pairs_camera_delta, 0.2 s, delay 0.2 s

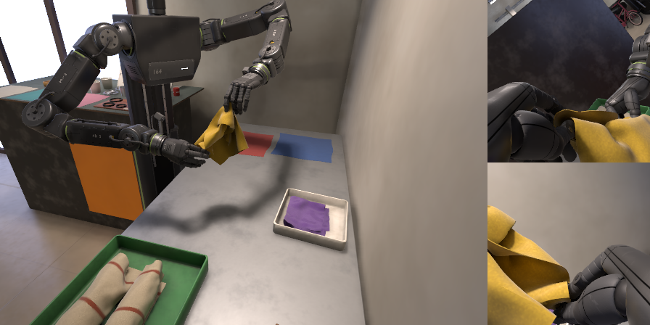R -111 -25 784, 81 23 54, 51 18 -84, 0, tips 12 33 106, 17 43 106, 5 42 106, -11 39 103, -23 40 92. L -27 -148 771, -28 95 15, 55 3 83, 0, tips 18 -56 95, 18 -65 106, 4 -35 103, -11 -38 102, -23 -40 91. Base. Camera 1383, 3 -88 -48

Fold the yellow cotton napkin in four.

R: position x=-13 y=-13 z=-28 rotation rx=-14.2 ry=-0.1 rz=+9.5 thumb thumb_x=+4 thumb_y=+31 thumb_z=-14 index index_x=-1 index_y=-15 index_z=-6 middle middle_x=-1 middle_y=-8 middle_z=-4 ring ring_x=+0 ring_y=+0 ring_z=+0 little little_x=+0 little_y=+0 little_z=+0 | L: position x=+21 y=+18 z=+8 rotation rx=-0.8 ry=-12.6 rz=-6.2 thumb thumb_x=-2 thumb_y=-4 thumb_z=-2 index index_x=+0 index_y=+6 index_z=-1 middle middle_x=+0 middle_y=+2 middle_z=-1 ring ring_x=+0 ring_y=-1 ring_z=+0 little little_x=+0 little_y=+0 little_z=+0 | base forward=+0 left=+0 turn_left=+0.0
